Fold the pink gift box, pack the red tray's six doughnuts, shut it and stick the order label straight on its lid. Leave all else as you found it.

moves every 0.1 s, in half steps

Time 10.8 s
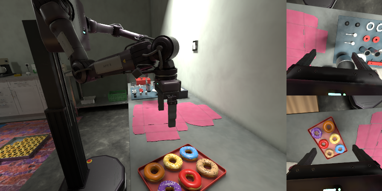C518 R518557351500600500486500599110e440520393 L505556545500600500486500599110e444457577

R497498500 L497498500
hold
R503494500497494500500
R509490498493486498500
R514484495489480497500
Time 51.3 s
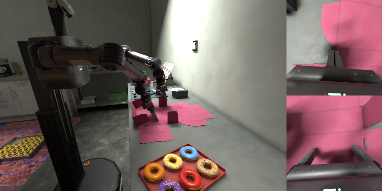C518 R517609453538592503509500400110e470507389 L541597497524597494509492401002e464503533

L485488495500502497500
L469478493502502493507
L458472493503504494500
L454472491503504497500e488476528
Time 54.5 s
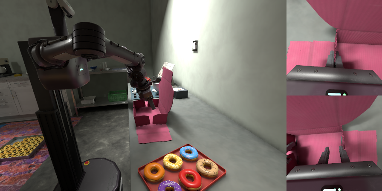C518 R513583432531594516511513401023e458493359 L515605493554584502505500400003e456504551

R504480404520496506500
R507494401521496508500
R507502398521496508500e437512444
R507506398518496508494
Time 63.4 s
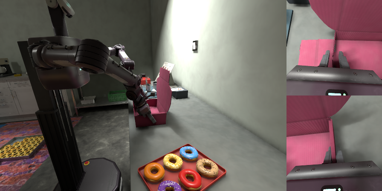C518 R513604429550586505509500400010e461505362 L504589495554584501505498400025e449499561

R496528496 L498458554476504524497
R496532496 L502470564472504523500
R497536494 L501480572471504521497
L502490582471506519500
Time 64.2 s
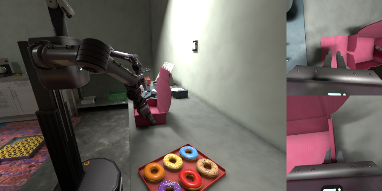C518 R513605429548588504509500400010e462505363 L503584528528588462502460408013e418501583

L494560544490502501497
L493540522
L497512506500500500497
hold
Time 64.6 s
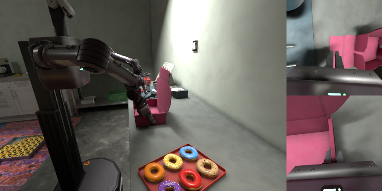C518 R513605429548588504509500400009e462505363 L503593535527587458501456410005e416503583

L500500497500500500497
hold
hold
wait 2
L497496497
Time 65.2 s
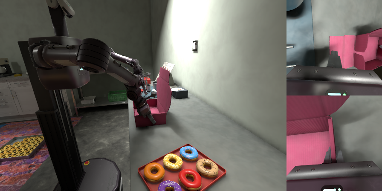C518 R513605429548588504509500400009e462505363 L503593535526587458501456410000e417504583

hold
hold
hold
R499502496
R499498496
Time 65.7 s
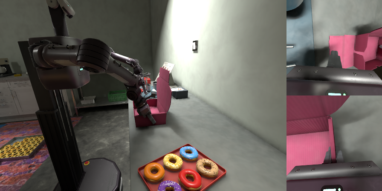C518 R513605429548588504509500400010e462505363 L503593535526587458501456410000e416503583

hold
R500502497
R500508497
R500512497
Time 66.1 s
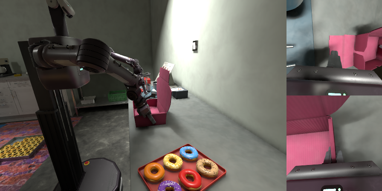C518 R513605429548588504509500400009e462505363 L502593535527587458501456410000e416503583

R500518497
R500524497500502494500
R500530497 L500500497
R500534497
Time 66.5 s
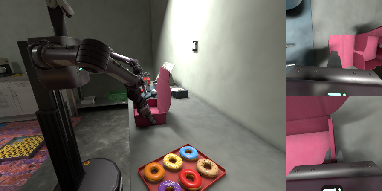C518 R513606429548588504508500400010e462505363 L502592534527587458501456410000e417503583

R499534496
R499532496
R499520496
R500508497
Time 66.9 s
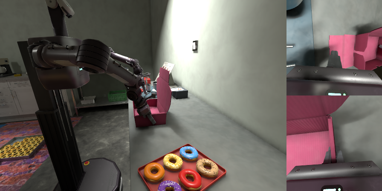C518 R513606429548588504508500400010e462505363 L502593535526587458501456410000e417504583

R500504497
hold
hold
hold
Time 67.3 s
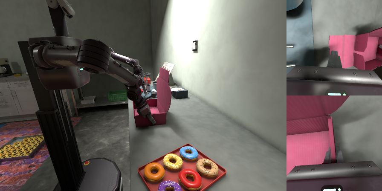C518 R513606429548588504508500400010e462505363 L502593535527587458501456410000e416504583

R500498497
R500494497
hold
R500500497
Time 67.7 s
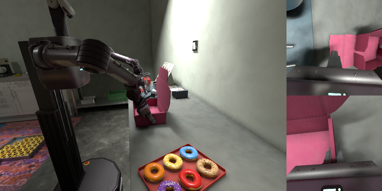C518 R513605429549587504508500400010e462505363 L503593535526587458501456410000e416503583

R500508497
R500514497
R500520497
R500526497
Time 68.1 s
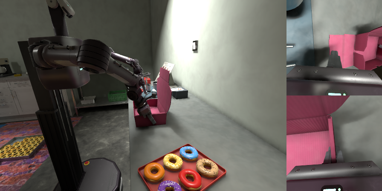C518 R513606429547588504508500400010e462505363 L502593535527587458501456410000e416503583

R500530497
R499536496
R499538496
R499534496
